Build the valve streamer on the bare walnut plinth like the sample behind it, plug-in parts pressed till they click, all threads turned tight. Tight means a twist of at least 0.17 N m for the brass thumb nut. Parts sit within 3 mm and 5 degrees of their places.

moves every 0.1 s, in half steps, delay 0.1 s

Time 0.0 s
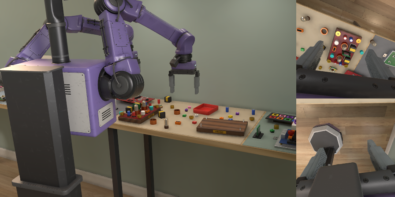C516 R533593583500600500593500464094e465499550 L470589651500600500407500536094e398518611

hold
B500500495
B500500481
B500500462
R502500496 L503500497 B500500445
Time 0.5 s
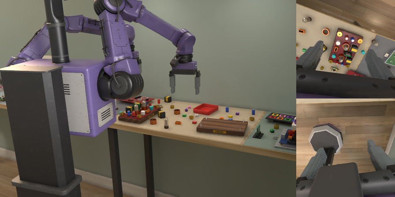C516 R534593578500600500591500460094e466499548 L475589649500600500409500540094e402518611

B500500434
R503500494 L504500496 B500500430
B500500431
B500500440
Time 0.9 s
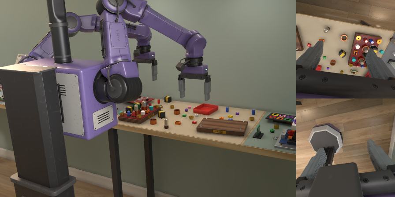C516 R541593554500600500582500443094e468499538 L496589635500600500418500557094e417518612

B500500454
R499500502 B500500473
R498500503 L498500503 B503500488
R498500506 L497500505 B511500490
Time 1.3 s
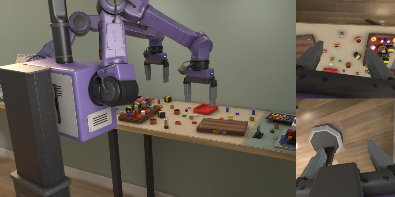C516 R543593542500600501577500436094e469499533 L506589626500600500423500564094e425518611

B525500481
R504502505 B539499467
L510504503 B551498456
B560497448
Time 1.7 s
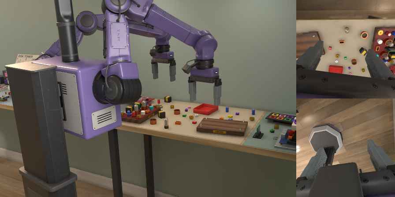C516 R552593542501600500572500430094e477499539 L521589630501600500428500570094e439518620

B566497444
R499500497 B568496443
B566496444
B562497448
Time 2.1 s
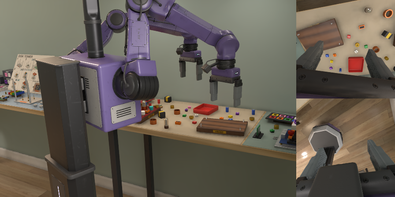C516 R570593539500600500560500420094e496499547 L554589630500600500440500580094e471518634

B554498456
B543498465
R496498499 B529499475
R494496499 L492496498 B514499488
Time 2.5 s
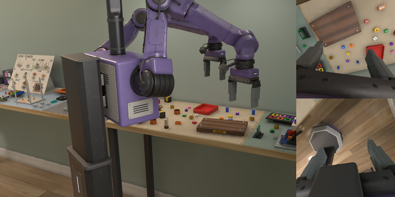C516 R583594536500600500551500414094e509499552 L577589628499600500449500586094e494518640

R494496501
hold
hold
hold
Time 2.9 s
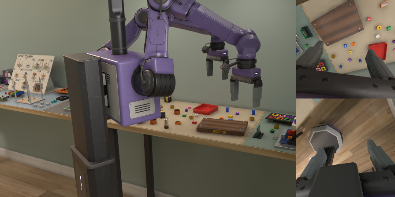C516 R582593536500600500551500414094e510499552 L576589628500600500449500586094e495518641

hold
L502500502 B500500500
L495494515502498500500
L488488544504496499500
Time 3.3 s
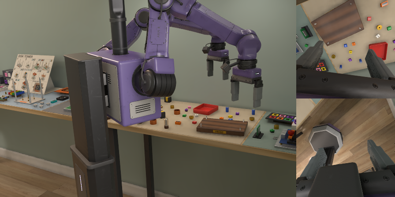C516 R583593536500600500551500414094e510499552 L577589628500600500449500586094e495518641

L481480586507492497500e473482537
L469474630509486496500e458474558
L450468671511482496500e440468579
L425466703513478499500e422466593
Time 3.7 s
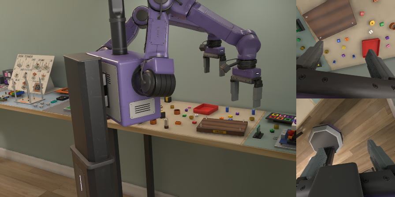C516 R583593536500600500551500414094e510500552 L573586644502600504444497583094e490515648

L398472721513478499500e403468604
L372482726512478501500e385476612
L352498717508480502500e370486615
L336518697503482505500e360500613
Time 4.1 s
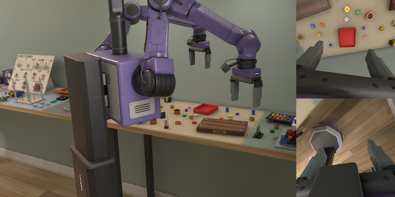C516 R583593536500600500551500414094e510500552 L557582677502599510435493576094e474510664

L329536669499484504500e355514607
L331554635495490505500e357530600
L343568598491494504500e364544589
L363576564489500502500e375552575
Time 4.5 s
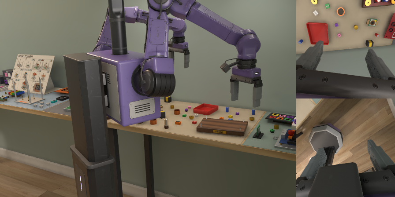C516 R583593536500600500551500414094e510499552 L532588701499600508430494571094e452513680

L386576536487502501500e392556562
L411568515488506499500e410554548
L434556502490506500500e431548536
L456542496e452538524
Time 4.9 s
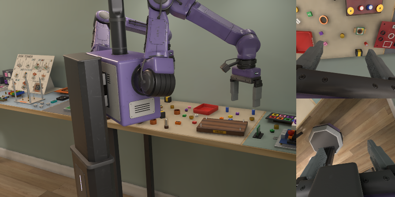C516 R583593536500600500551500414094e510499552 L516599705500600502432499573094e437522689

L474526496496502499500e472524514
hold
hold
hold
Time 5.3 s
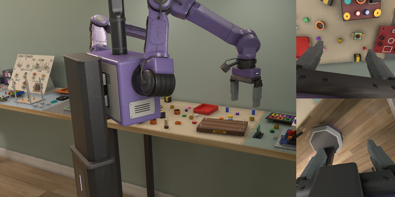C516 R583593536500600500551500414094e510499552 L513602705501600500432500574094e433525690

hold
L481514520500500502460
L464530543500498502460
L441548571500496500460e454544521
L425560590500494500468e443558524
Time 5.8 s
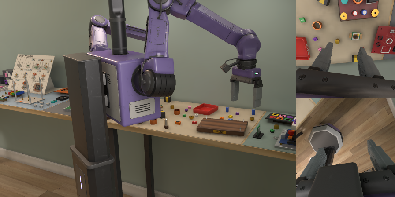C516 R583593536500600500551500414094e510499552 L509605709500600500432500573045e431527692

L414570602500492500500e438566523
L409574607500492500500e442570520
L408576609500492500500e447570517
L408576611500492500500e454568514
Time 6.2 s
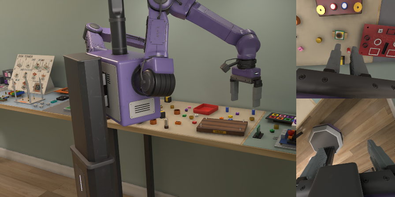C516 R583593536500600500551500414094e510500552 L496616725501600499429501570023e421537695

L408576611502492502500e469554512
L406576612502490502500e488530508
L408574611502490502500e507514508
L411570607502492502500e521504509
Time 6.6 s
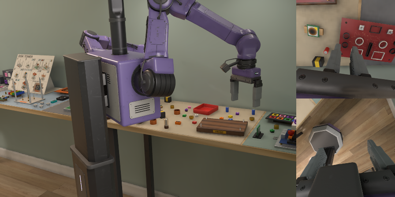C516 R583593536500600500551500414094e510499552 L483627741500600499426501567023e418544697

L422560595502494500500e520510511
L436550578502494500500
L455532554
L475518529
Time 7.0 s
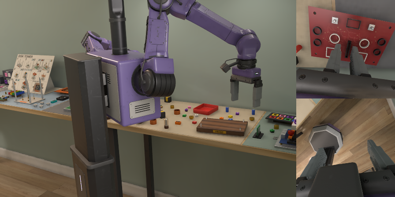C516 R583593536500600500551500414094e510499552 L472636754500600499424501565023e420546698

hold
hold
hold
hold
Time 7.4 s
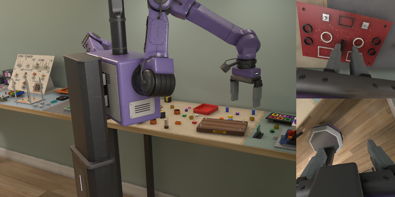C516 R583593536500600500551500414094e510499552 L471637756500600500423500564023e421547698

L505520497
L510538494
L514552493
L514552493
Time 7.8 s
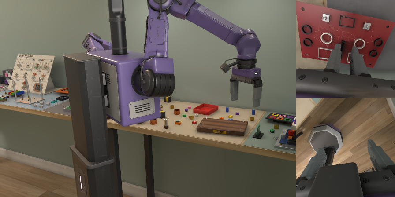C516 R583593536500600500551500414094e510499552 L472641755499600500423500564023e422548699

L509536496502500498500
L505520497
hold
hold
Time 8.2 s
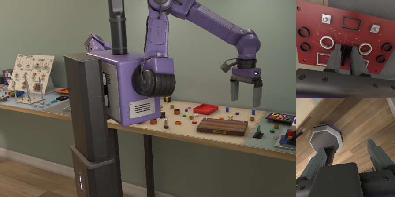C516 R583593536500600500551500414094e510499552 L473645755500600500423500564023e423550700

hold
hold
L500500500500500500477
L500500500
hold
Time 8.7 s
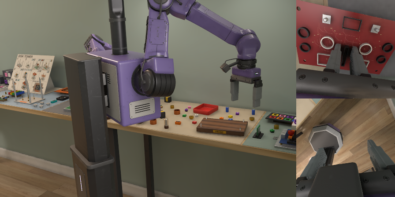C516 R583593536500600500551500414094e510499552 L473645755500600501423500564008e423550700

hold
L500486500e492500498
L500460500e487488493
L508428490e481470485
L519402467e493432476
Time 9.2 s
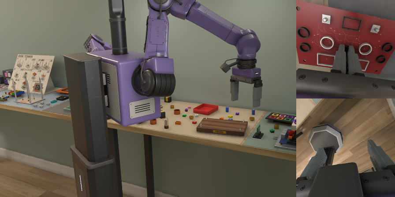C516 R583593536500600500551500414094e510499552 L473643755500600501423500564008e422549699

L538398439500498500500e516400467
L554414412500496502500e544376459
L565440389498492502500e559378454
L574464377498492502500e561398456
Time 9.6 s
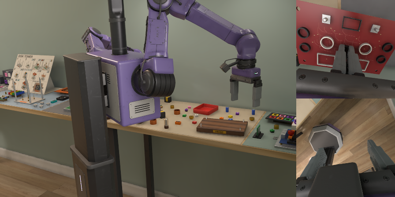C516 R583593536500600500551500414094e510499552 L479629746500600501423499564008e425533694

L578480370498492500500e556420461
L579488366498492500500e553438465
L581490364498492500500e555446465
L581490364498492500500e559452466
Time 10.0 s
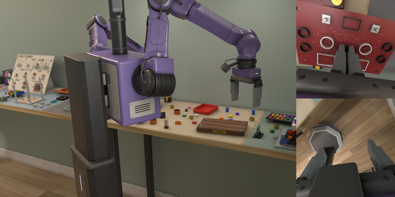C516 R583593536500600500551500414094e510499552 L490625728500600501420500560008e434521688

L583490365498492500500e563456465
L583490365498492500500e567458464
L583492365498492500500e572462461
L581492364498492500500e577466458
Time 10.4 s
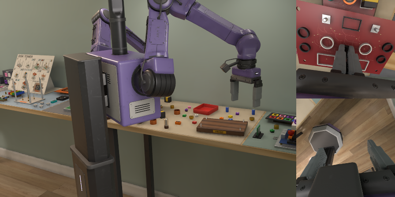C516 R583593536500600500551500414094e510499552 L503624708500600501417500556008e444515683

L581492364500492500500e574474461
L581492364500492500500e575478459
L583492365500494500500
L583492365498494500500
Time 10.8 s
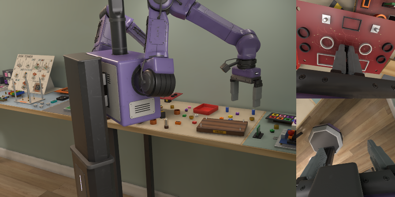C516 R583593536500600500551500414094e510499552 L515623688500600501415499553008e455511676

L583492365498494500500
L584492363498492500500e581490440
L582492362498492500500
L582492362498492500500
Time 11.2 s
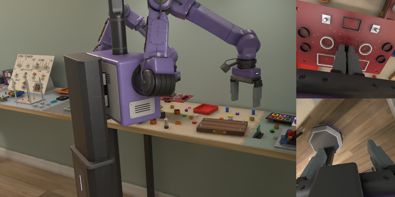C516 R583593536500600500551500414094e510499552 L527621669500600501413499550008e468508667

L582490362498492500500
L584490363498492500500
L584492363498492500500e571514428
L584492363498492498500e567520429
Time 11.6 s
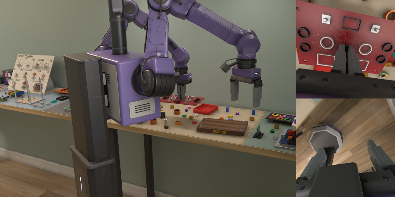C516 R583593536500600500551500414094e510499552 L539620649499600501411499546008e479509655

L581492364
L583492365498494498500
L581500364498492500500
L581512366498492500500e570550432
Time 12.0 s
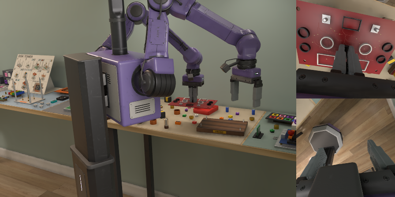C516 R583593536500600500551500414094e510500552 L552619630500600501409500543008e489513644

L572538379498494500500e575568459
L558568404498496500500e576584490
L539588435e567588511
L522588466498498498500e553578522
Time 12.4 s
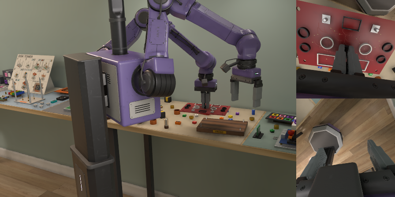C516 R583593536500600500551500414094e510499552 L562624612499600501408499540008e500524639

L510570484498498498500e534558522
hold
L498520498
hold
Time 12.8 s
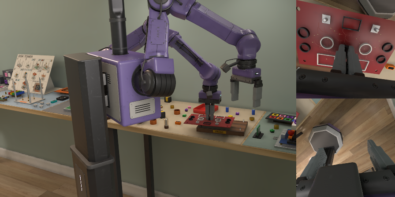C516 R583593536500600500551500414094e510500552 L564635609500600500408500539008e504531641

L498502500
hold
hold
L516498512
L535494526
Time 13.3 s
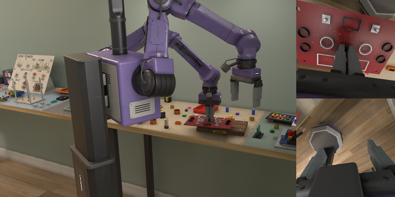C516 R583593536500600500551500414094e510500552 L564635609500600500408500539008e504531642

L559492546
L575492558
L582498563
L579508560
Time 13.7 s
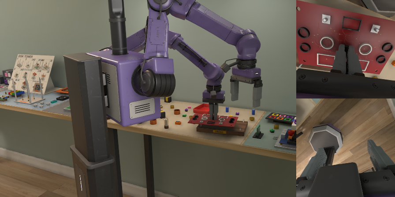C516 R583593536500600500551500414094e510500552 L572634615500600500408500539008e507537644

L560520546e522562511
L537530529500502498500
L517526514
hold
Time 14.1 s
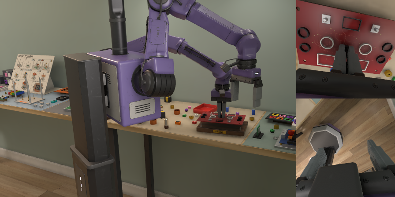C516 R583593536500600500551500414094e510500552 L581637622500600500408500539008e510545645

hold
hold
hold
L500502500
L500506500
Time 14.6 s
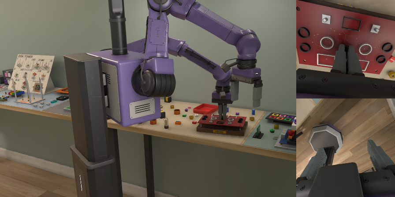C516 R583593536500600500551500414094e510500552 L582639623500600500408500539008e510546645

L500510500500498500500
L500512500
L500514500
L498514500
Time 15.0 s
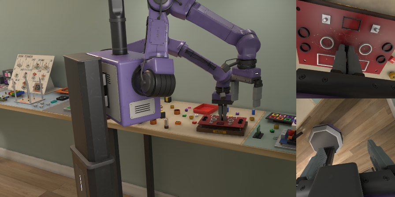C516 R583593536500600500551500414094e510500552 L582640623500600500408500539008e510547645

L498518500
L500500500
hold
hold
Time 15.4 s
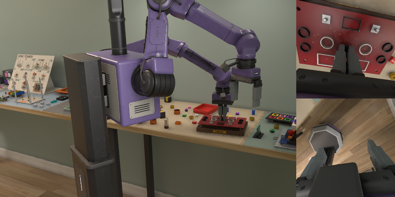C516 R583593536500600500551500414094e510500552 L582640623501600500408501539008e510547645

hold
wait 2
L498500500
L495502497
L493502496500502502500
